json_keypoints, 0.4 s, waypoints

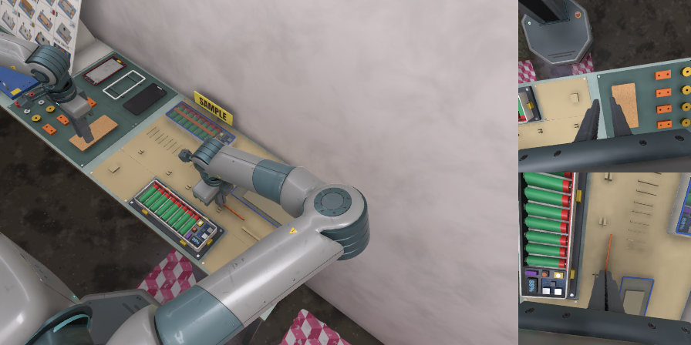R 542 -79 25, 12 0 -99, 99 -1 12, 2. L 432 337 90, 0 0 -100, 1 100 0, 22. Base. Camera 174 -385 949, 47 25 -84, 60 -80 9
{"right": {"points": [527.8, -78.2, 143.8, 531.4, -78.5, 23.4, 553.3, -78.6, 26.1]}, "left": {"points": [431.9, 337.3, 210.2, 432.1, 358.3, 90.2, 431.9, 316.3, 90.2]}, "base": [0.0, 0.0, 0.000]}

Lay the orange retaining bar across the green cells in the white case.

{"right": {"points": [501.5, -77.5, 131.1, 544.6, -78.1, 18.7, 562.8, -78.1, 27.4]}, "left": {"points": [432.2, 337.1, 210.0, 432.4, 358.4, 90.1, 432.1, 316.4, 90.0]}, "base": [0.1, 0.3, 0.000]}
